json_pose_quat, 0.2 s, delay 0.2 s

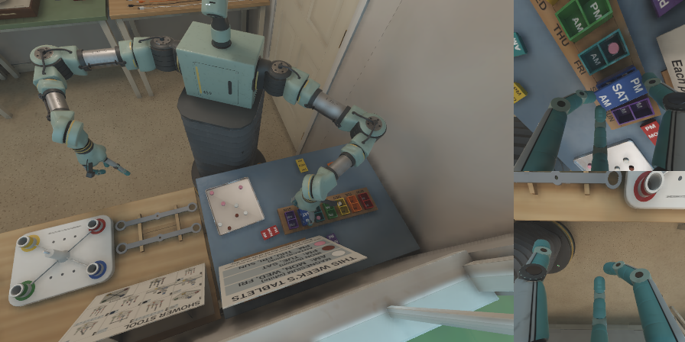R 443 -365 99, 0 0 -100, 1 -100 0, 62, tips 0 -85 146, 13 8 147, -14 8 147. L 389 432 65, -11 8 -99, 87 49 -6, 54, tips 0 74 146, 13 -6 147, -14 -6 146. Base. Camera 759 252 959, -47 -4 -88, -22 97 7
{"right": {"position": [0.443, -0.365, 0.099], "rotation": [0.001, -1.000, -0.005, 0.002], "gripper": 0.062, "thumb": [0.000, -0.085, 0.146], "index": [0.013, 0.008, 0.147], "middle": [-0.014, 0.008, 0.147]}, "left": {"position": [0.389, 0.432, 0.065], "rotation": [0.067, -0.507, -0.860, -0.005], "gripper": 0.054, "thumb": [0.000, 0.074, 0.146], "index": [0.013, -0.006, 0.147], "middle": [-0.014, -0.006, 0.146]}, "base": [0.000, 0.000, 0.000]}

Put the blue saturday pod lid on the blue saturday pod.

{"right": {"gripper": 0.061}, "left": {"position": [0.390, 0.434, 0.059], "rotation": [0.079, -0.515, -0.854, -0.001], "gripper": 0.039, "thumb": [0.000, 0.054, 0.149], "index": [0.013, 0.006, 0.144], "middle": [-0.013, 0.006, 0.143]}}
